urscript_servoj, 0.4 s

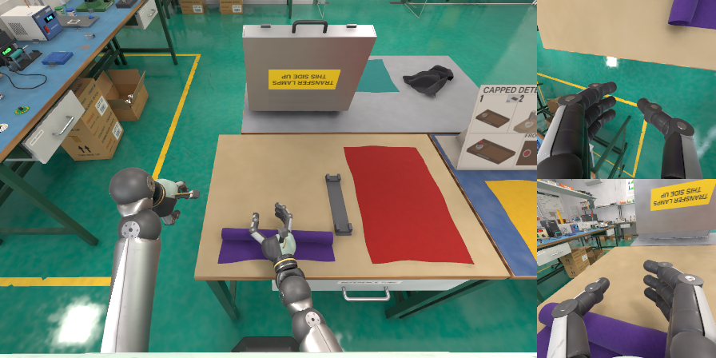R joints -23 -5 -22 99 4 8 79, 505 2 872, 96 28 -7, 28 -96 -2, 49, tips 0 -34 145, 23 33 147, 0 33 147, -23 34 147. L joints -1 2 0 124 15 -98 -13, 509 259 926, 42 -1 -91, -91 0 -42, 30, tips 0 25 145, 23 -23 146, 0 -23 147, -23 -23 146. Torso joints 803. Base. Head 0 52. Camera 127 1 1523, 62 0 -78, 0 -100 0
servoj([-0.4051, -0.0881, -0.3897, 1.7200, 0.0632, 0.1411, 1.3722]) # right
rq_move(156) # right
set_thumb([0.000, -0.034, 0.145]) # right
set_index([0.023, 0.033, 0.147]) # right
set_middle([0.000, 0.033, 0.147]) # right
set_ring([-0.023, 0.034, 0.147]) # right
servoj([-0.0216, 0.0375, -0.0064, 2.1676, 0.2538, -1.7152, -0.2283]) # left
rq_move(194) # left
set_thumb([0.000, 0.025, 0.145]) # left
set_index([0.023, -0.023, 0.146]) # left
set_middle([0.000, -0.023, 0.147]) # left
set_ring([-0.023, -0.023, 0.146]) # left
set_torso([0.803])
set_base([0.000, 0.000, 0.0000])
set_head([-0.0024, 0.9007])

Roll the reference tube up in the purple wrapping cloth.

servoj([-0.2857, -0.1016, -0.3526, 1.5886, 0.0405, 0.1515, 1.4031]) # right
rq_move(153) # right
set_thumb([0.000, -0.035, 0.145]) # right
set_index([0.023, 0.032, 0.147]) # right
set_middle([0.000, 0.032, 0.147]) # right
set_ring([-0.023, 0.033, 0.147]) # right
servoj([-0.0239, 0.0373, -0.0062, 2.1696, 0.2539, -1.7145, -0.2287]) # left
set_index([0.023, -0.022, 0.147]) # left
set_base([0.000, 0.000, -0.0001])
